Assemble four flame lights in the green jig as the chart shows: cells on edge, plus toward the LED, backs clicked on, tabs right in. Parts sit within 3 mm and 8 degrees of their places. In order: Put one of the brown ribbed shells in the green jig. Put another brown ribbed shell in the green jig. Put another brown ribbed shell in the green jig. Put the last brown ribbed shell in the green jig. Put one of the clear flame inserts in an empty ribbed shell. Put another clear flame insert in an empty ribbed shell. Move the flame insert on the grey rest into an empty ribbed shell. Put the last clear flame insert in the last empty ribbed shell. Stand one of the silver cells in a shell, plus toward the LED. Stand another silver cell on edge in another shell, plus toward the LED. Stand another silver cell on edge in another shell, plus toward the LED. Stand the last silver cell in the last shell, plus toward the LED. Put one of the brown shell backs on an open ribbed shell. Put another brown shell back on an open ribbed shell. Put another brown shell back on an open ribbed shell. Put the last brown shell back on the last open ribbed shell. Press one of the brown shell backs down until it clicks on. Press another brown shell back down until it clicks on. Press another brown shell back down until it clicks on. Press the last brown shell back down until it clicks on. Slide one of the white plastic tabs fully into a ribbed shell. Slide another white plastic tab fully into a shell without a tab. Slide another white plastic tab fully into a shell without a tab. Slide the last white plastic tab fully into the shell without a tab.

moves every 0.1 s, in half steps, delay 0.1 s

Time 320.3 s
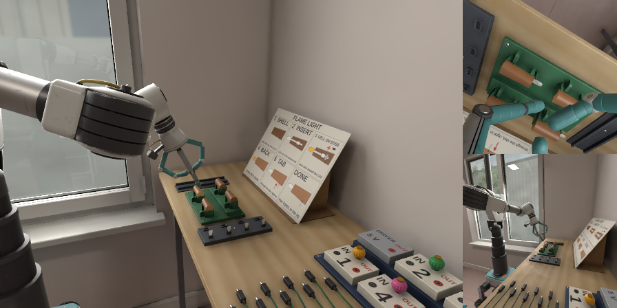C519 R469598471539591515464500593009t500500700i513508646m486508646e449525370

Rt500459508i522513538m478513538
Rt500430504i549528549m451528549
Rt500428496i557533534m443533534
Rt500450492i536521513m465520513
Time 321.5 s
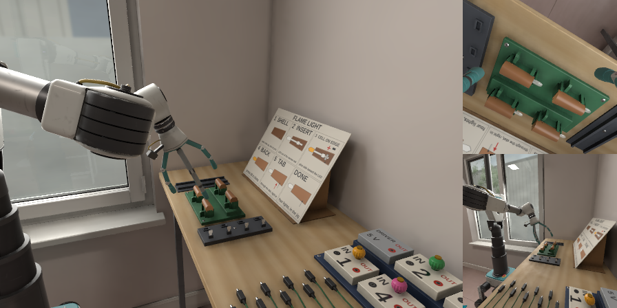C519 R469598471539591515464500593158t500414700i573542700m426543700e449525369

Rt500510500i490494500m509495500
Rt500510500i490494500m509495500
Rt500510500i490494500m509495500
Rt500510500i490494500m509495500
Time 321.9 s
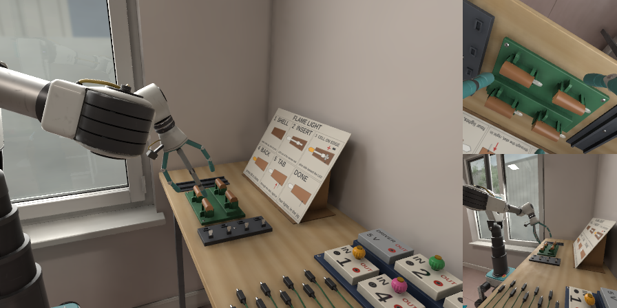C519 R469598471539591515464500593129t500428700i560534700m438536700e449525369

Rt500510500i490494500m509495500
Rt500510500i490494500m509495500
Rt500510500i490494500m509494500
Rt500510500i490494500m509494500
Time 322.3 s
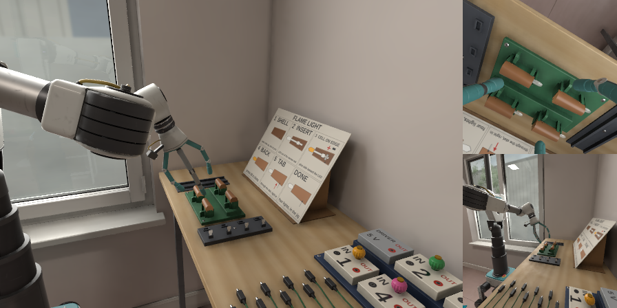C519 R469598471539591515464500593101t500442700i546526700m450529700e449525369

Rt500511500i489494500m510494500
Rt500511500i489494500m510495500
Rt500512500i489494500m510494500
Rt500512500i489494500m511494500
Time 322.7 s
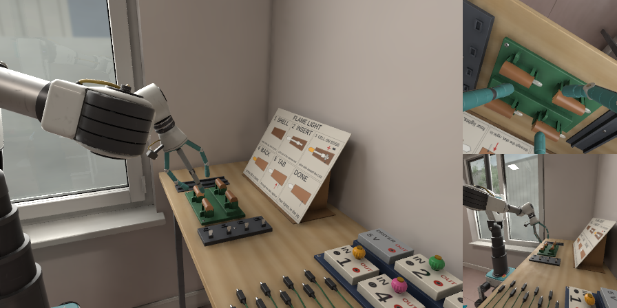C519 R469598471539591515464500593071t500456700i533519700m462522700e449525370

Rt500513500i489494500m511494500
Rt500513500i489494500m511494500
Rt500514499i491495500m511493499
Rt500512500i495497500m511493500
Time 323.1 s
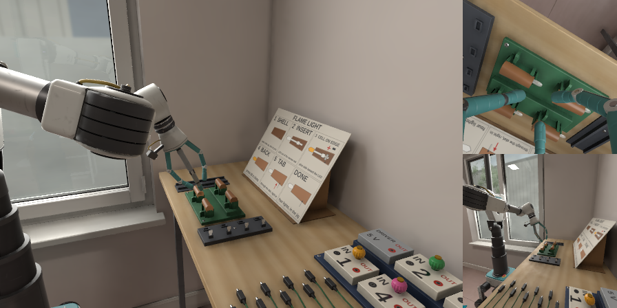C519 R469598471539591515464500593037t500474700i518511700m476514700e449525370

Rt500506500i497498500m505497500
Rt500501500m501500500
Rt500501500m502499500
R498498502
R503500504505506491500
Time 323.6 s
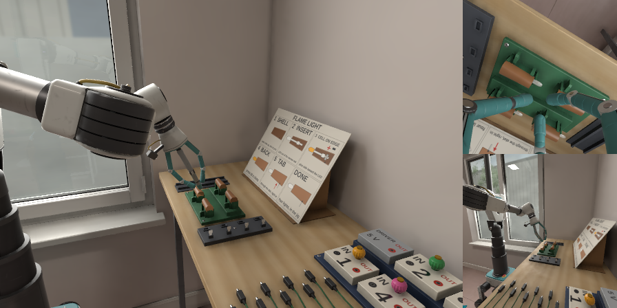C519 R469598471539591515464500593022t500483700i514508700m484509700e449525370

R507502505514512484500
R513506508525522473500
R518510512536528465500
R522514515543532458500
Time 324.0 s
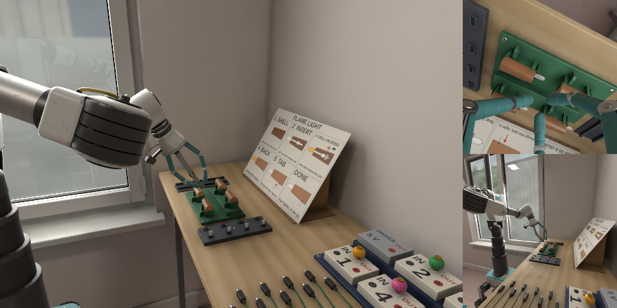C519 R472599472550584519472494596020t500484700i514508700m486508700e448529368

R524514515549534455500e468578488
R524516515551530457500
R524514517551526459500
R520512514544520466500
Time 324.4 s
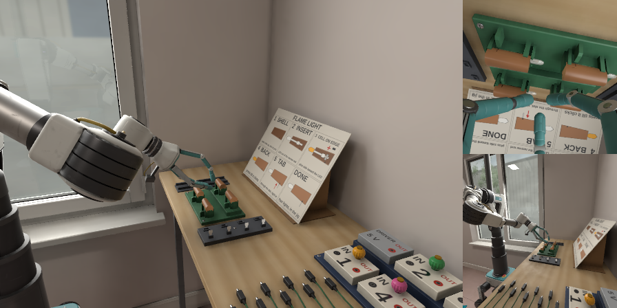C519 R478600475573562528487472595020t500484700i514508700m486508700e443542367

R514508512535514473500
R507504507522506483500
hold
hold
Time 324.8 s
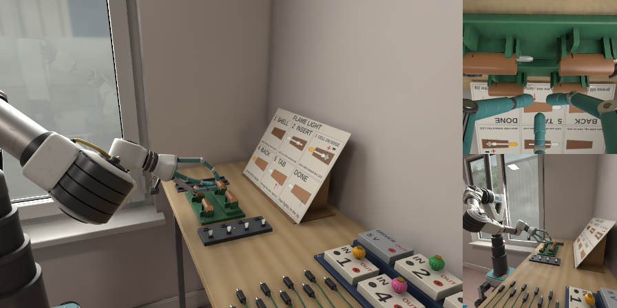C519 R482601477583545532489456589020t500484700i514508700m486508700e438552367

hold
hold
R499492490487494496500
R499486476474488489500
